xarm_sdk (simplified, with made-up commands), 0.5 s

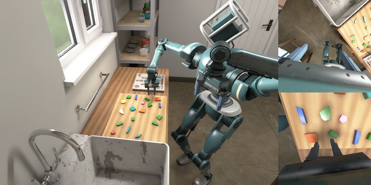R 299 -360 72, -1 0 -100, 92 -39 -1, 38. L 381 239 451, 0 0 -100, 0 -100 0, 110. Base. Camera 867 614 887, -35 -74 -58, -90 44 -3
right.set_servo_cartesian([298.6, -360.3, 72.0, -179.6, 0.4, 67.0])
right.set_gripper_position(294)
left.set_servo_cartesian([380.8, 239.3, 451.3, -180.0, 0.0, 0.0])
left.set_gripper_position(850)
base.move(0.0, 0.0, 0.0)

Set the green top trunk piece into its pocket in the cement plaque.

right.set_servo_cartesian([344.9, -294.5, 66.7, -179.8, 0.1, 70.4])
left.set_servo_cartesian([380.7, 239.4, 451.3, -180.0, 0.0, 0.0])
